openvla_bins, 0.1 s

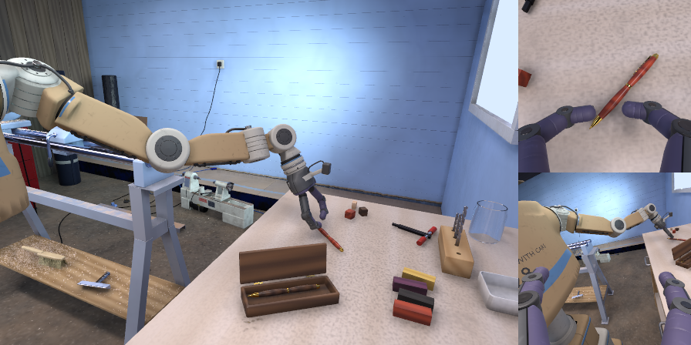R -363 47 230, 19 -20 96, 91 39 -10, 126, tips 0 -74 146, 0 74 147. L 159 127 813, 45 89 3, -46 26 -85, 27, tips 0 27 132, 0 -17 128. Camera 392, 2 -95 -31

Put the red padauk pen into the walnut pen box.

128 128 128 128 128 128 255 128 128 128 128 128 128 128 128 128 128 128 128 67 128 128 128 128 128 128
